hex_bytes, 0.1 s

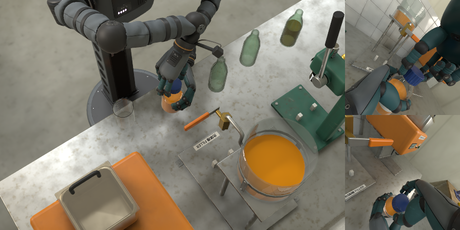R 17 1249 698, 0 100 0, -64 0 -77, 57, tips 15 10 124, 24 83 125, 6 83 125, -10 40 66, -22 39 59. L 2 1313 680, -70 21 -69, -70 -1 71, 48, tips 12 -10 123, 20 -73 125, 4 -74 126, -13 -78 122, -28 -81 109. Camera 2271, 1 90 43, 100 -1 0

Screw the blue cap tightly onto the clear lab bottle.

8008008007FC804597676800800800800800800800800800800800800800800800800800800800800800A6C800800800800800800800800800800800800800800800
